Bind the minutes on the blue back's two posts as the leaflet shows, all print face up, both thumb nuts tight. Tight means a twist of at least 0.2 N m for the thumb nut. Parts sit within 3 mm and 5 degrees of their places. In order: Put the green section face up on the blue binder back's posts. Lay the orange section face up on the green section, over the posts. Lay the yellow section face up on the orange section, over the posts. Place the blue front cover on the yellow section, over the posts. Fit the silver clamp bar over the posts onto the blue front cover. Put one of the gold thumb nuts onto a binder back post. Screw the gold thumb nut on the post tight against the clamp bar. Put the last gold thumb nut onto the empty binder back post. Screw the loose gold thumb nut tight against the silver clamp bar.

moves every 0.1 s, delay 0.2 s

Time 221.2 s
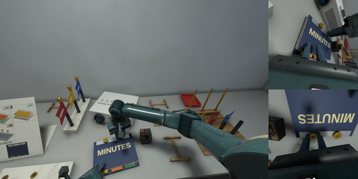C534 R479642345500600501404500472024e551587322 L461639314517557581578442524019e386572259 E478534

R501503500499555501500
R501503500499555501500
R501503500499555500500
R501503500499555500500e496511489
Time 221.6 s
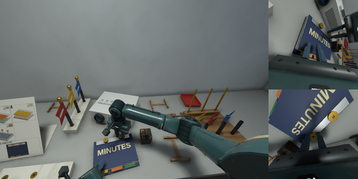C534 R479642345500600501414500551024e550592319 L461639314517557581578442524019e386572259 E478534

R501503500499554501500
R502504500499552500500
R502503500499533500500
hold
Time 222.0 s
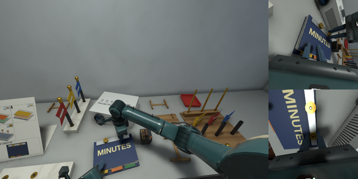C534 R479642345500600500477500597024e547597314 L461639314517557581578442524019e386572259 E478534

hold
R501503500500501499500
hold
hold
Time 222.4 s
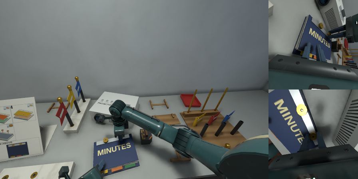C534 R479642345499600500487500599024e547598313 L461639314517557581578442524019e386572259 E478534

R502504500499500500512
hold
R500501501
hold
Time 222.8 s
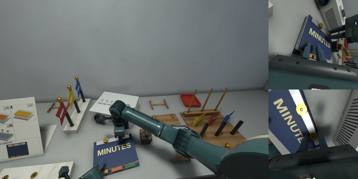C534 R480643345500600500487500599035e547598313 L461639314517557581578442524019e386572259 E478534

hold
R500498501
R500497501500497500500
R500498500501479500500
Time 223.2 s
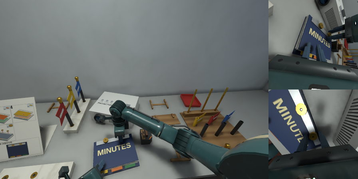C534 R480642345500600500488500599036e547598313 L461639314517557581578442524019e386572259 E478534

R500499500501459500500e507489511
R500500501500449499500
R500501501500448499500
R499501500500448500500
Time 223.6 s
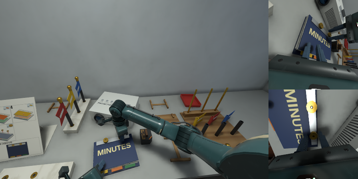C534 R480642345500600500440500580036e549594317 L461639314517557581578442524020e386572259 E478534

R500500500500448500500
R500499500500448500500e505487511
R499500500500448500500
R500500501500449500500
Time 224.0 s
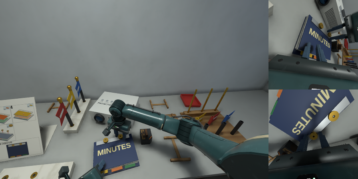C534 R480642345500600500403500524036e550590319 L461639314517557581578442524019e386572259 E478534

R500500500500449500500
R500500500501449500500
R500501500501448500500
R499500501500448500500e501487507
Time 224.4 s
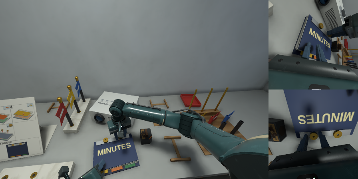C534 R480641345500600500420500440036e552584324 L461639314517557581578442524019e386572259 E478534

R499500500500448499500
R499500501501449500500
R500500500500449500500
R500500500500449500500
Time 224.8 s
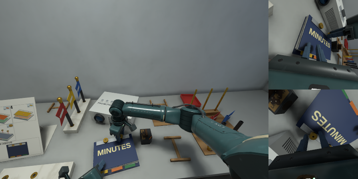C534 R480642345500600500486500401036e552580326 L461639314517557581578442524019e386572259 E478534

R500500501501449500500
R500500500501448500500
R499500500501448499500e499488506
R499501500500447499500
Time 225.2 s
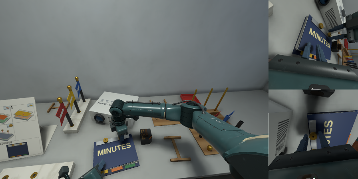C534 R480642345500600500559500419036e553576328 L461639314517557581578442524019e386572259 E478534

R500500501500449500500
R500500500500448500500
R500500500501449500500
R499500500501448500500
